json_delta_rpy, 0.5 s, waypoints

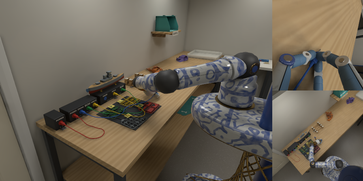R 532 -147 19, -2 -82 -57, -87 -27 42, 5, tips 0 -12 146, 4 2 145, -12 9 146. Base. Camera 49 826 514, 51 -76 -41, -83 -55 0

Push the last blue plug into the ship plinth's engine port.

{"arm": {"position": {"x": 11.2, "y": 26.2, "z": 113.2}, "rotation": {"roll": 0.4, "pitch": -0.5, "yaw": 0.0}, "grip": 0.00, "thumb": {"thumb_x": 0.0, "thumb_y": 5.2, "thumb_z": -2.9}, "index": {"index_x": -2.4, "index_y": -1.2, "index_z": -1.2}, "middle": {"middle_x": 6.4, "middle_y": -6.5, "middle_z": -3.9}}, "base": {"forward": 0.4, "left": 0.1, "turn_left": -0.1}}
